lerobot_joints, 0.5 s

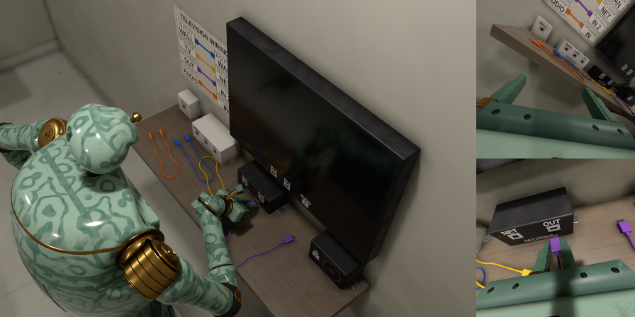R joints 33 13 -64 104 11 -96 -85, 496 -25 855, 79 1 -61, 1 -100 0, 19. L joints -44 58 -28 94 -95 -82 29, 215 418 798, 99 -10 -7, -6 -92 38, 110. Torso joints 338. Base. Camera -87 -771 2169, 39 53 -75, 80 -60 -1
{"right_j1.pos": 32.8, "right_j2.pos": 13.2, "right_j3.pos": -64.0, "right_j4.pos": 103.9, "right_j5.pos": 11.3, "right_j6.pos": -96.2, "right_j7.pos": -85.1, "right_grip.pos": 17, "left_j1.pos": -44.3, "left_j2.pos": 58.4, "left_j3.pos": -27.9, "left_j4.pos": 93.6, "left_j5.pos": -95.1, "left_j6.pos": -81.6, "left_j7.pos": 29.0, "left_grip.pos": 100, "t1.pos": 338.2, "forward.pos": 0.0, "left.pos": 0.0, "turn_left.pos": 0.0}

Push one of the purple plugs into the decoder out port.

{"right_j1.pos": 34.9, "right_j2.pos": 12.7, "right_j3.pos": -63.4, "right_j4.pos": 100.6, "right_j5.pos": 11.9, "right_j6.pos": -94.1, "right_j7.pos": -85.7, "right_grip.pos": 0, "left_j1.pos": -44.3, "left_j2.pos": 58.4, "left_j3.pos": -27.9, "left_j4.pos": 93.6, "left_j5.pos": -95.1, "left_j6.pos": -81.6, "left_j7.pos": 29.0, "left_grip.pos": 100, "t1.pos": 338.2, "forward.pos": -0.1, "left.pos": 0.2, "turn_left.pos": 0.0}
